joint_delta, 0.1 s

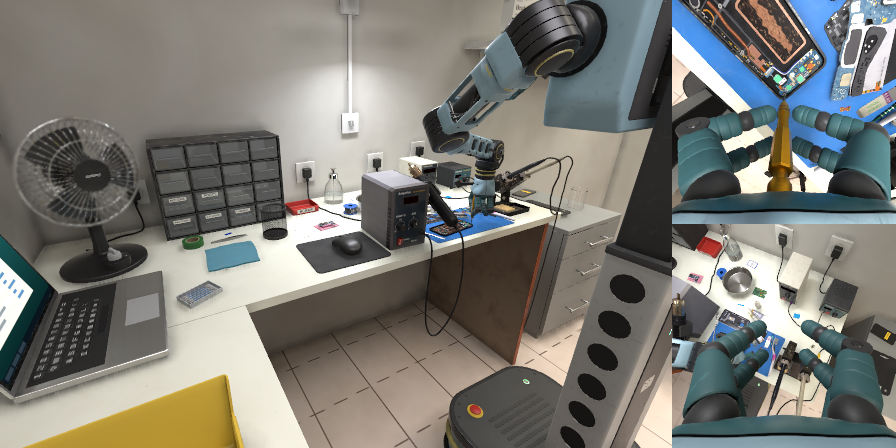R joints 74 80 -59 134 79 -68 121, 470 -222 1168, 58 27 -77, 42 -91 0, 35, tips 19 -26 131, 19 26 131, -19 26 131, -19 -26 131. L joints 52 3 -93 74 -127 75 40, 379 -54 788, 1 0 -100, 80 -60 0, 13, tips 19 15 109, 19 -14 109, -19 -14 109, -19 14 109. Torso joints 784. Base. Camera -353 844 1214, 82 -41 -39, -46 -89 -2

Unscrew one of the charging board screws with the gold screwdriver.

R500500500499500500499499t500500500i500500500m500500500r500499500 L541521440529549466144501t500499500i500500500m500500500r500500500 B500500500
